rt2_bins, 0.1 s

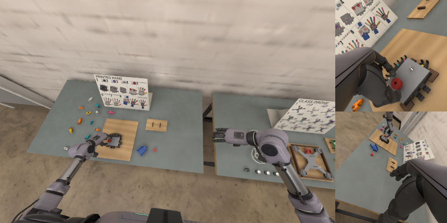R 340 -300 299, 0 1 -100, 18 98 1, 96, tips 15 -12 123, 26 105 124, 5 106 125, -16 106 122, -40 102 103. L 298 479 60, -2 0 -100, -95 31 2, 19, tips 15 -23 124, 23 -70 126, 5 -44 74, -11 -40 66, -27 -38 60. Base. Camera 218 6 944, 39 4 -92, 11 -99 0

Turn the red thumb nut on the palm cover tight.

0 128 128 128 128 128 128 0 128 128 128 128 128 128 128 128 128 128 128 128 128 128 128 128 128 128 129 128 156 205 128 128 128 128 128 128 128 128 128 128 128 128 128 128 128 128 128 128
